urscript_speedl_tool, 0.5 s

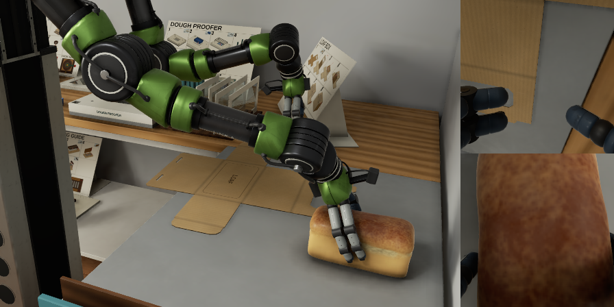R 255 498 767, 44 88 -16, -35 0 -94, 101, tips 0 -59 145, 12 59 147, -12 59 147. L 190 434 1177, 14 96 -23, 32 18 93, 46, tips 0 32 129, 12 -31 130, -12 -31 130. Base. Camera 548, 1 40 92, 100 -2 0

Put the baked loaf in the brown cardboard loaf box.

speedl(in_tool([0.000, 0.000, 0.000, 0.00, 0.00, 0.00]), a=5) # right
rq_move(80) # right
set_thumb([0.000, 0.014, 0.000]) # right
set_index([0.000, 0.000, 0.000]) # right
set_middle([0.000, -0.013, 0.000]) # right
speedl(in_tool([0.000, 0.000, 0.000, 0.00, 0.00, 0.00]), a=5) # left
rq_move(161) # left
set_thumb([0.000, 0.000, 0.000]) # left
set_index([0.000, 0.000, 0.000]) # left
set_middle([0.000, 0.000, 0.000]) # left
set_base([0.000, 0.000, 0.000])
